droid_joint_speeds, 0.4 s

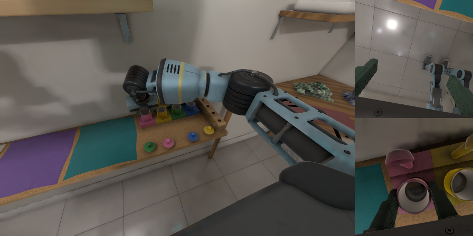R joints 122 11 -90 75 -110 81 -114, 651 -27 64, 35 0 -94, -2 -100 -1, 47. L joints 29 113 30 128 122 -93 46, 354 352 240, 0 0 -100, 0 -100 0, 110. Torso joints 290. Base. Head -20 46. Camera 225 -28 442, 65 -24 -72, -35 -94 0

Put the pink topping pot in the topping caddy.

[-0.04, 0.00, -0.02, -0.01, -0.03, -0.04, 0.01, 0.61, 0.00, 0.00, 0.00, 0.00, 0.00, 0.00, 0.00, 0.00, 0.000, 0.000, 0.000, 0.000, 0.00, 0.00]
